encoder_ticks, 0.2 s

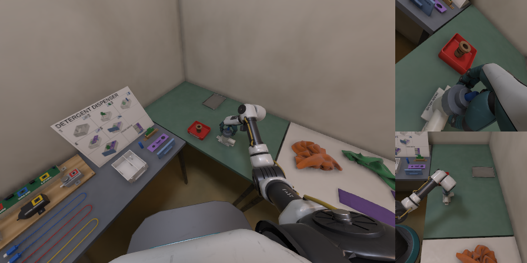R joints 29 19 79 45 -84 -49, 547 -288 92, -1 0 -100, 67 74 -1, 47, tips 13 15 124, 24 78 126, 5 78 125, -10 40 60, -21 40 54. Torso joints 421. Base. Camera 71 -19 719, 63 -11 -77, -17 -98 0
2375,2262,2944,2564,1092,1493,47,13,15,124,24,78,126,5,78,125,-10,40,60,-21,40,54,421,0,0,2048

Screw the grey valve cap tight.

2295,2217,3056,2369,1188,1800,32,19,61,108,22,53,120,5,54,117,-10,41,57,-21,40,52,421,0,0,2048
